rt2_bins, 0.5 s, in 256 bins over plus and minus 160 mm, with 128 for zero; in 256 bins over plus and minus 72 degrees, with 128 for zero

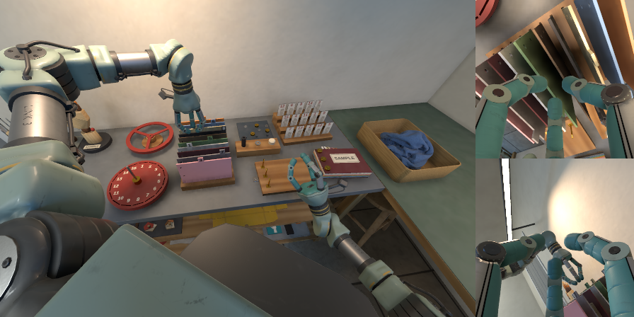R 509 36 201, 30 61 73, 42 60 -68, 26, tips 0 -21 147, 18 10 146, -18 10 146. L 488 433 192, 0 0 -100, 80 59 0, 21, tips 0 18 146, 16 -9 147, -16 -9 147. Base. Head 28 48. Camera 95 38 624, 59 31 -75, 46 -89 0

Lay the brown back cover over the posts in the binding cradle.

0 128 128 128 128 128 128 209 128 128 128 128 128 128 128 128 128 130 128 97 128 128 129 249 128 125 127 123 131 126 133 131 126 128 128 128 128 128
